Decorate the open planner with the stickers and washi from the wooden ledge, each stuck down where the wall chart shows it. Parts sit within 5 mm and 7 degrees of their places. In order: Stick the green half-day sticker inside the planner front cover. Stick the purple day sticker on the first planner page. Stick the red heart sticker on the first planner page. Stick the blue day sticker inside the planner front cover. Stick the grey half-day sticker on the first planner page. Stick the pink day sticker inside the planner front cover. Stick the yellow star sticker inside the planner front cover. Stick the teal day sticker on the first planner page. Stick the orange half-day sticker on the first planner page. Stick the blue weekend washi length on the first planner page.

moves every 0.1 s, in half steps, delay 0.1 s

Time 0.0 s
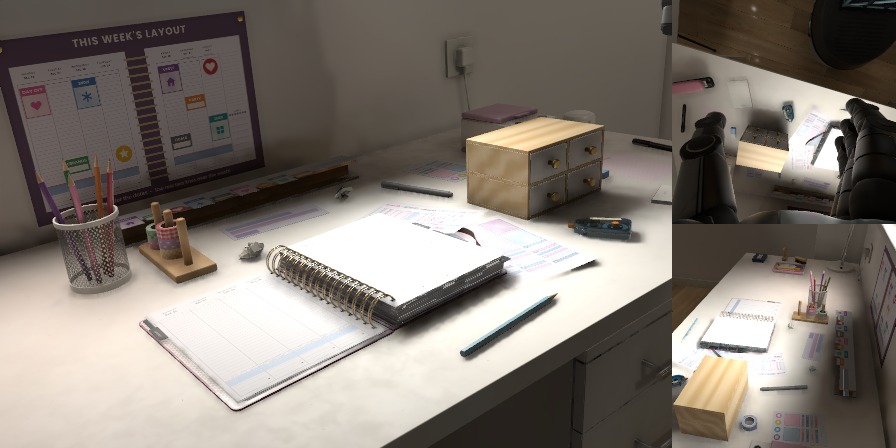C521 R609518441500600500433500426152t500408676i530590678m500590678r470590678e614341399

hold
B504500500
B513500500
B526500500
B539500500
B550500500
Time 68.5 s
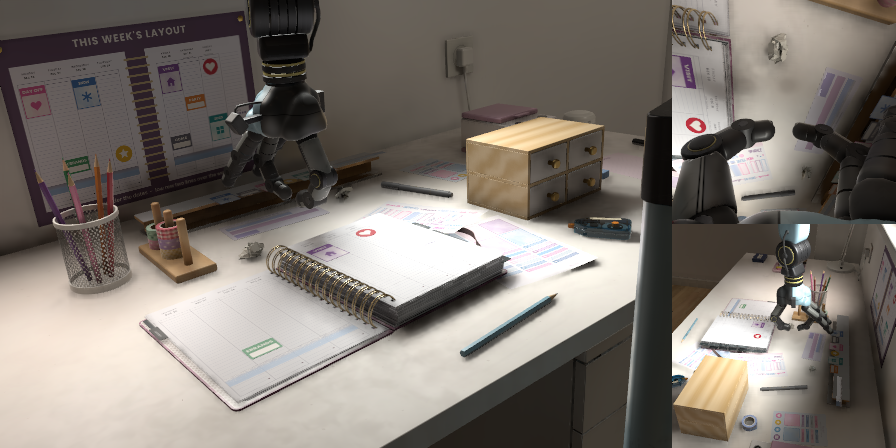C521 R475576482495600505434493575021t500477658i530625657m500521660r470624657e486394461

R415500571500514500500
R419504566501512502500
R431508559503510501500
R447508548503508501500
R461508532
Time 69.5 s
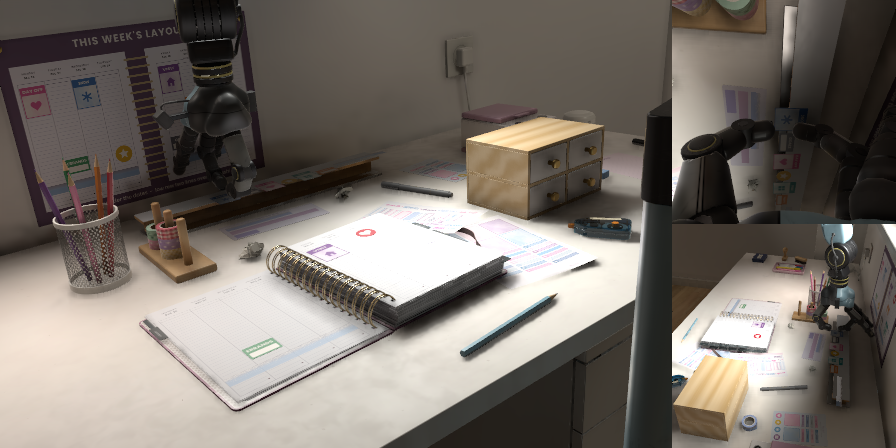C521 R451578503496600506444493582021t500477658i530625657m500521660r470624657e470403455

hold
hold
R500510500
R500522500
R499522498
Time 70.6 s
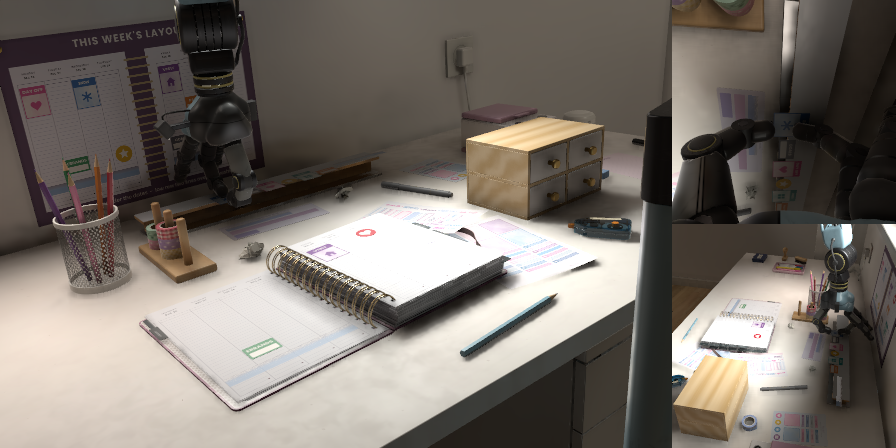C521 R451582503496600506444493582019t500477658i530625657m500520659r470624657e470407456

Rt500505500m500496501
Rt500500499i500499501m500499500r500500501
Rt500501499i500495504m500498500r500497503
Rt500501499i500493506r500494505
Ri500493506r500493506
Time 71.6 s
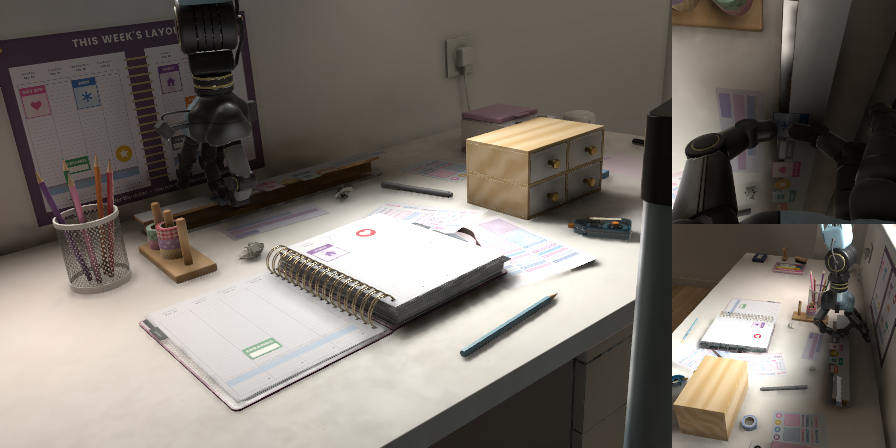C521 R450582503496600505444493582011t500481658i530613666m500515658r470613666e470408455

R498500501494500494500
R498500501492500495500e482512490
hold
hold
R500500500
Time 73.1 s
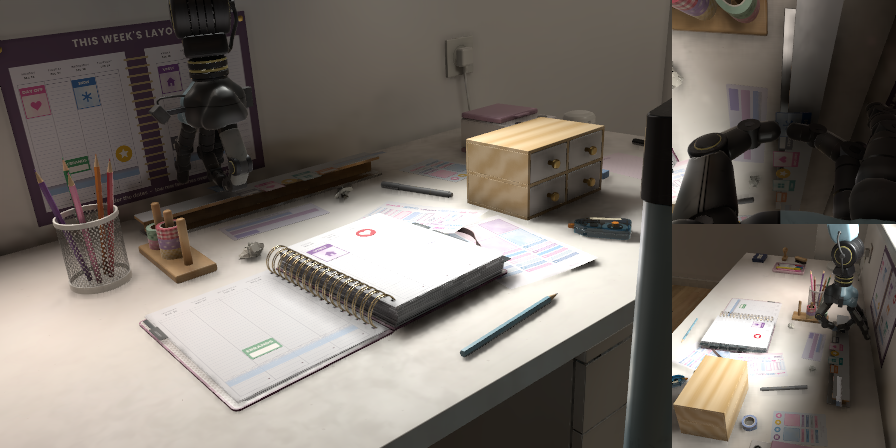C521 R450577503499600501444499583006t500484657i530610667m500513659r470610668e467404453

Ri500504498r500504497
R501492494i500505497m500501500r500506496
R502474485i500506496r500506496
R507456462t500499501i500510492m500502501r500511491
R514450432
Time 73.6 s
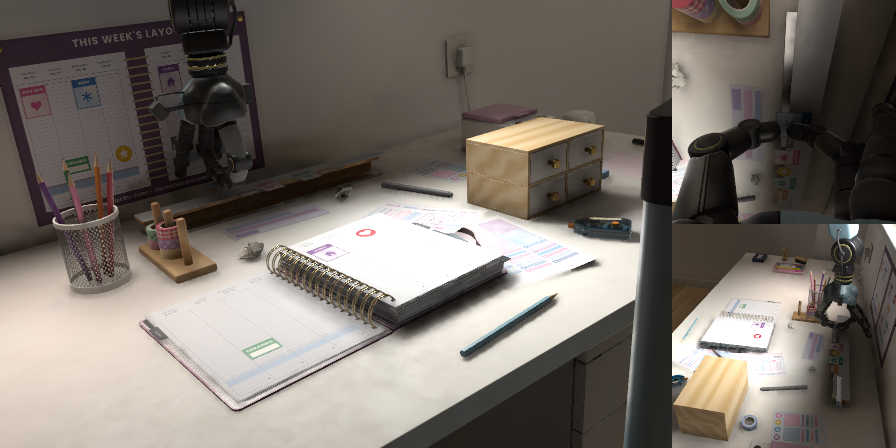C521 R451573501499600501444499583006t500484657i530617664m500514659r470617664e467398452

R517454411t500498501
R520460402
R521468396499498498500i500501499
R522476393
R523482391
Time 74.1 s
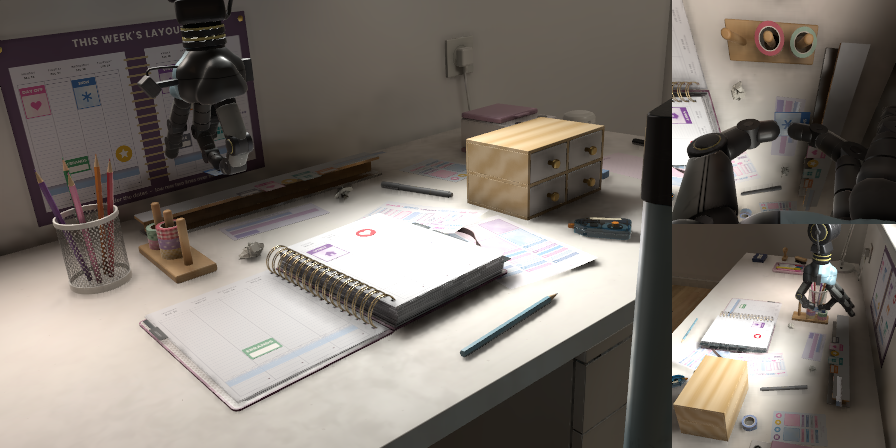C521 R456562477499600501443498582009t500482658i530624657m500515660r470625657e467380447

R521486392
R523494391497498499500
R520500390
R523510391
R521518392
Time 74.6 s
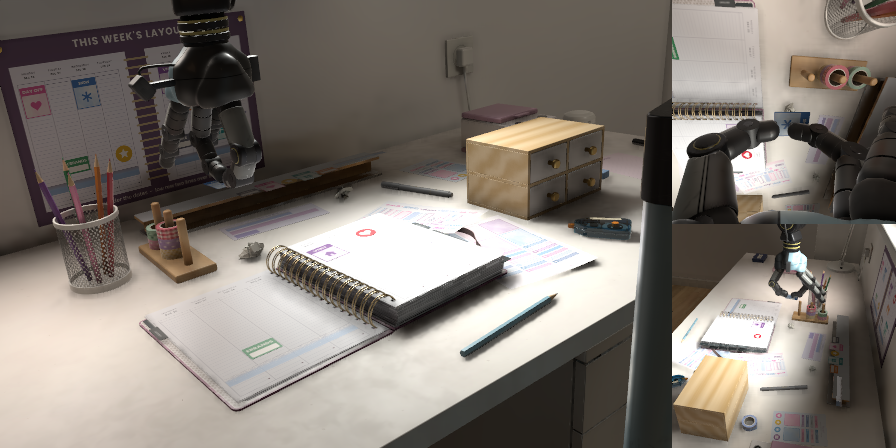C521 R462561445499600501442499582009t500482658i530624657m500515660r470625657e467376445

R520534397499498498500t500500499
R518552405t500501499
R514568425
R510580453497498499500
R506576480
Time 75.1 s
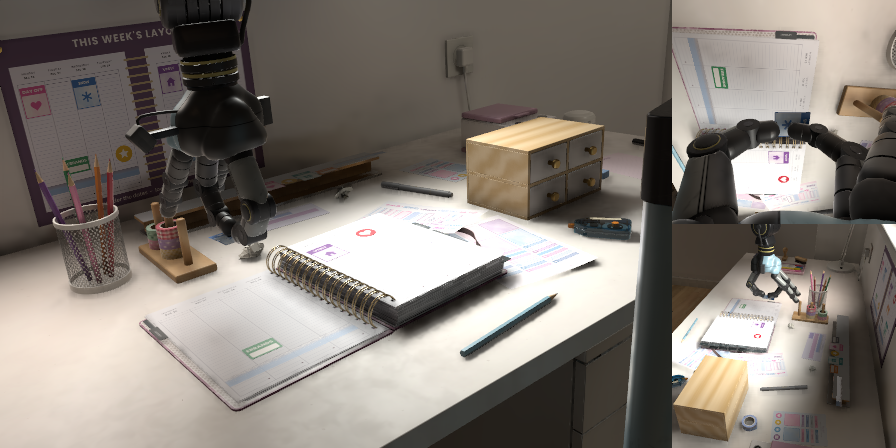C521 R466575423500600500441500581008t500483657i530624657m500515660r470625657e462393447

R501562494
R499538503
R499516503
R501504502t500500501
hold
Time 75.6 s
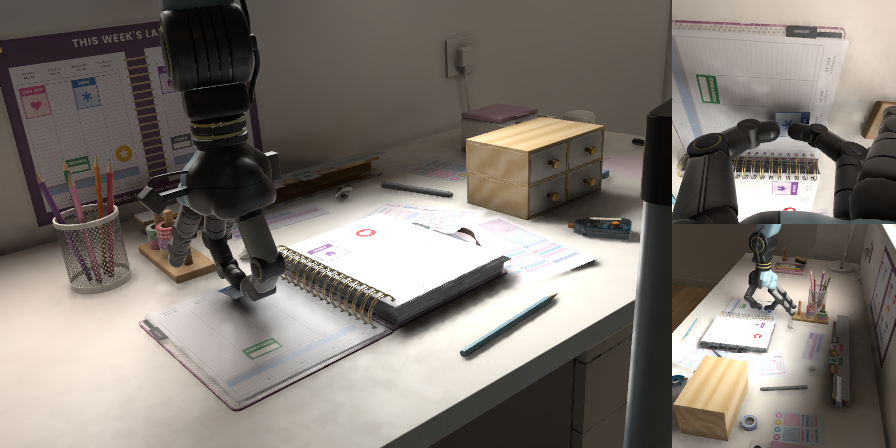C521 R467584423500600500441500581008t500483657i530624657m500515660r470625657e461402449

hold
hold
R502508499
R504518500499502498500
R504518500
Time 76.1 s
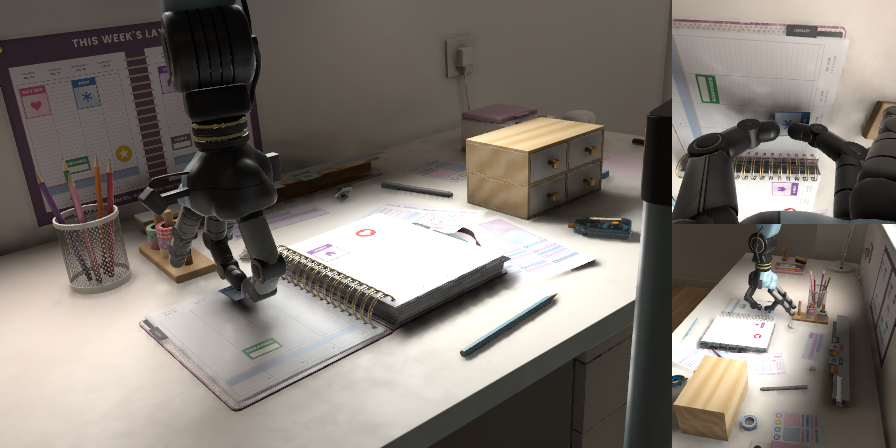C521 R467586423501600499441501581008t500483658i530624657m500515660r470625657e461404449

R501514502
R501510502t500501499
R500508500
R500506500
hold
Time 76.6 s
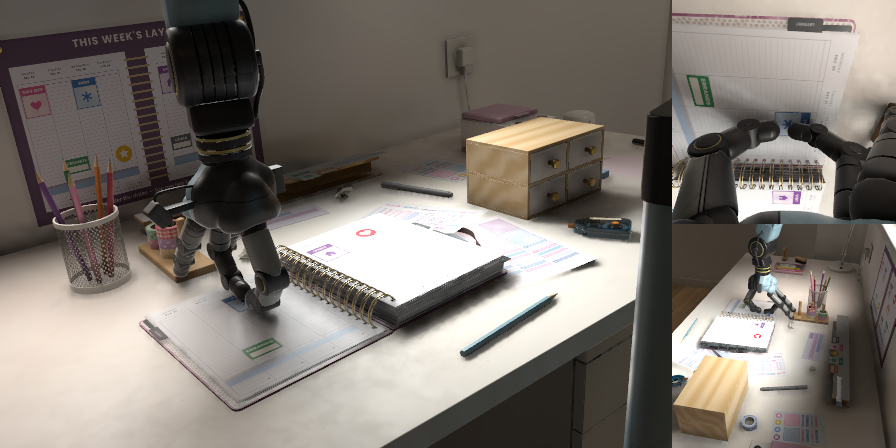C521 R467588423500600500441500581008t500483658i530626655m500515660r470625657e462407450

hold
Rt500497500i500497502m500504501
Rt500493500i500497503m500508500
R500502500t500492500m500509500
Rt500492500i500497503m500508500
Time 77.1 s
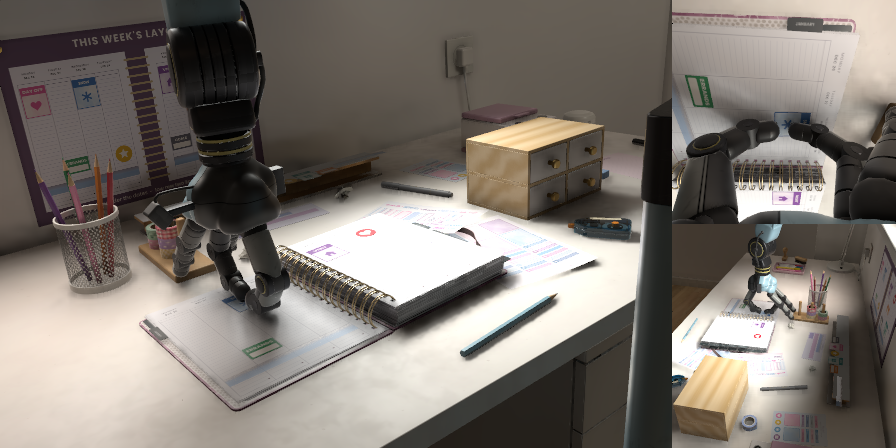C521 R467589423500600500441500581014t500481657i530626655m500519660r470625657e462407450

Rm500505501
Rt500496501i500498502
Rt500500501i500497502m500501500
R502502496t500504500i500497503m500496499r500497503
R504502495t500508498i500493506m500492497r500494505e504504502
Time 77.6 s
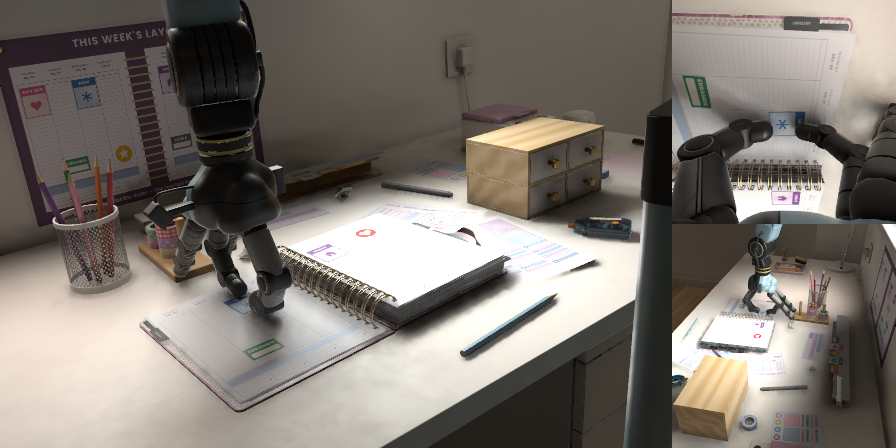C521 R467588423500600500441500581025t500475658i530625656m500524660r470625657e462407450

R504502495t500508497i500493506m500490496r500493506e504504502
Rt500506498i500493506r500492506e500500500
R501500497i500492506m500496499r500492506
R501498497500500500500t500495502i500505496m500506504r500507495
R502490499t500494503m500508505r500505496
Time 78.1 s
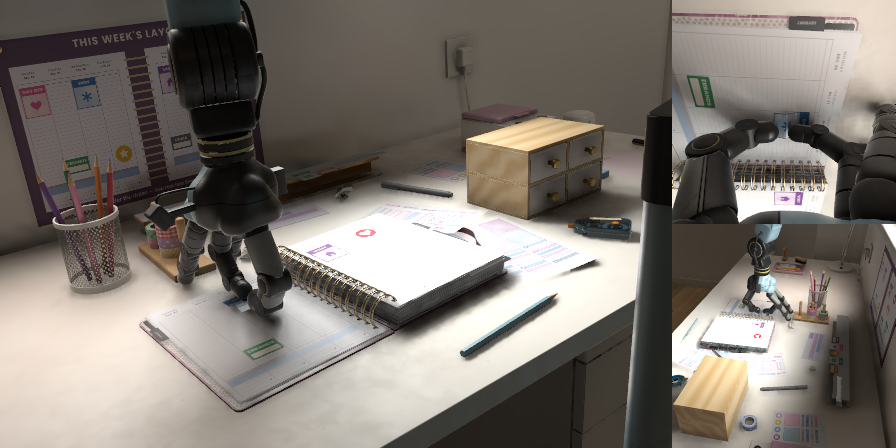C521 R468589422501600499441501581009t500482656i530617664m500514656r470615664e463407451

R502488499501500502500t500493503m500506504r500509493
Rt500496501m500502501
R500498500t500499500
Rt500501499
Rt500501500
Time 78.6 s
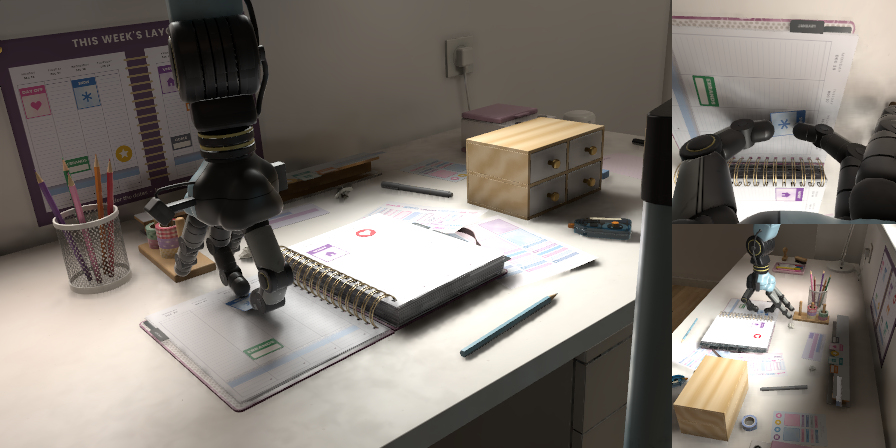C521 R468587422500600500441500581022t500476658i530624658m500521660r470623658e463406451

hold
hold
R500494500
R500488500t500502500m500498500r500501499
R500490500498502501500t500505500m500495500
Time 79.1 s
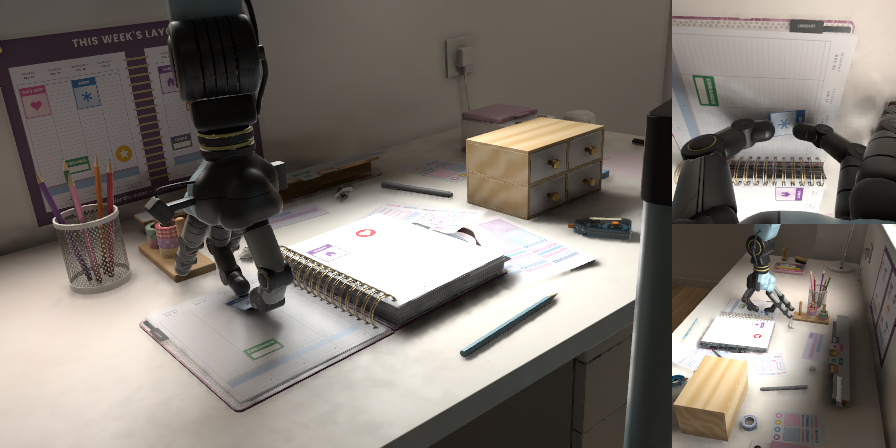C521 R468586422500600500441500581021t500477658i530624658m500521660r470624658e464405451

R499496503m500495500
R499500506498504504500t500504500m500496500
R496500505498504504500t500500499m500499499
R499500503496504505500t500501499i500497502m500497499r500499501
R498502501t500501499i500495504r500497503
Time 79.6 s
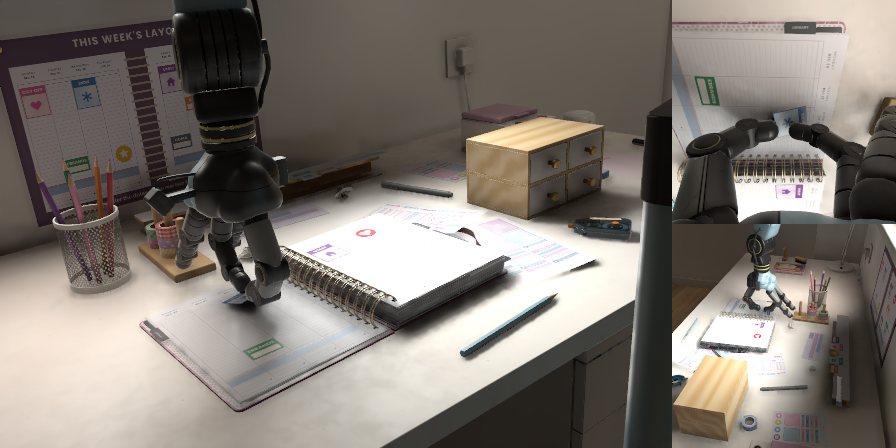C521 R467585423497600498444500583012t500481658i530623658m500516660r470623659e469404454

R498508501499502503500i500495504m500497499r500496504
R498512501i500499501r500496503
R500508500t500502500i500501499r500497503
Rt500501501i500507494m500502501r500505496
Rt500501501r500505495
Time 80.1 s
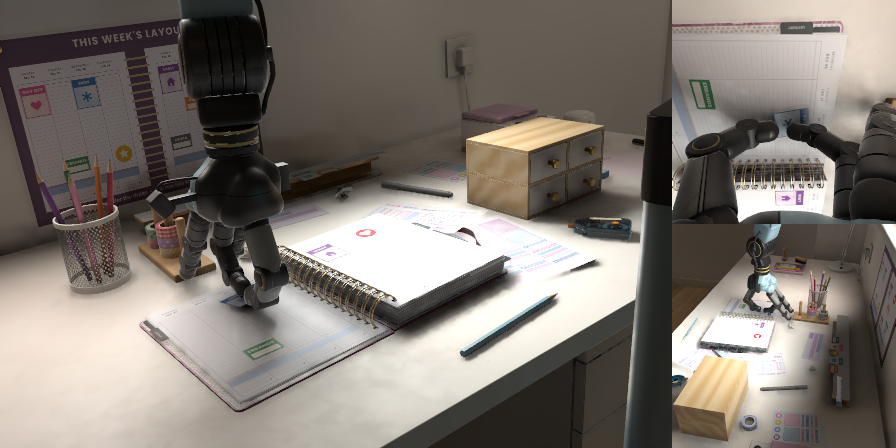C521 R467587423496600497445500583007t500482657i530616664m500513659r470616664e470406456

Rt500501501i500508493r500507494
Rr500505496
hold
hold
R502500499498504501500
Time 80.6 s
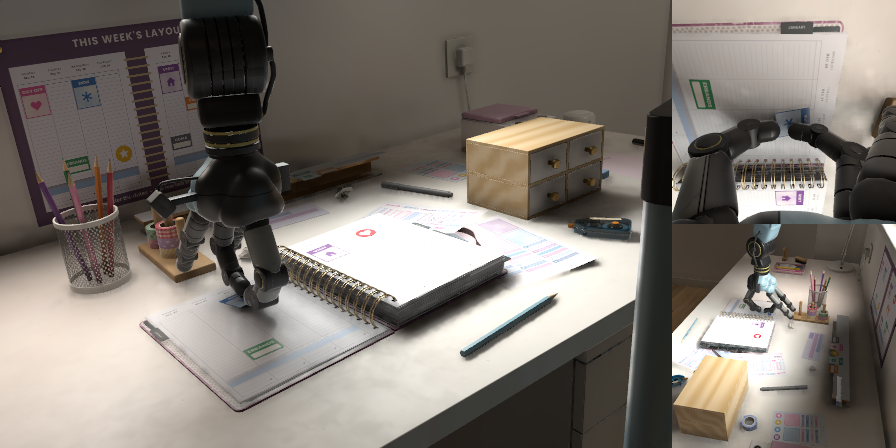C521 R467587423496600497445500583008t500483658i530624657m500515660r470624658e471406456

R502498499497510502500
R503496501497512502500t500500499
R503498501498512501500
R501504497
R501508497
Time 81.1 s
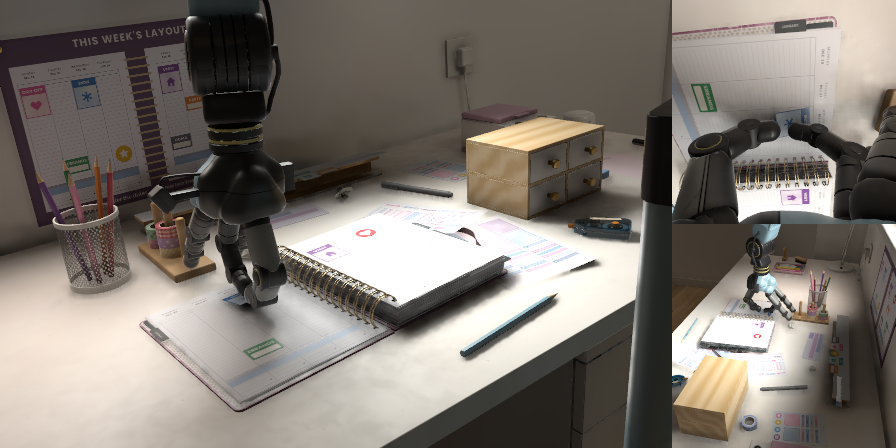C521 R468587423495600496452501588008t500483658i530625657m500515660r470623658e475407458

R500506500
hold
hold
hold
hold
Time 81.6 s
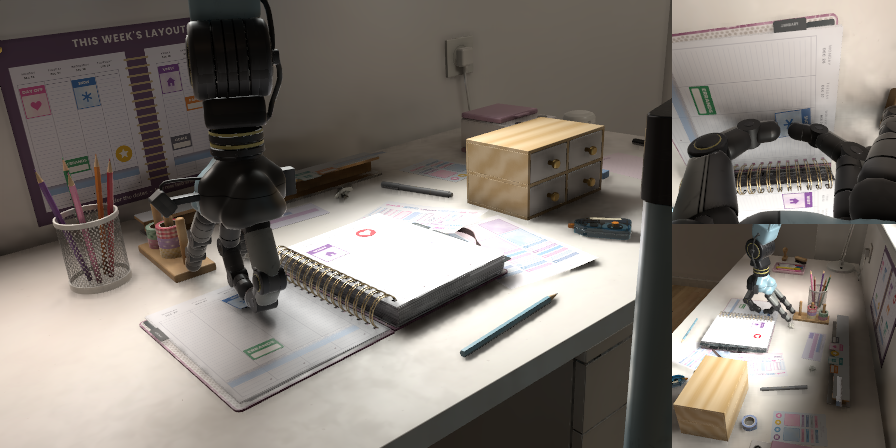C521 R468588423495600496452501588008t500483658i530625657m500515660r470623658e475408458

R500502500497500502500
R500506500494500502500
R501508502
R500508500
R500508500i500499501
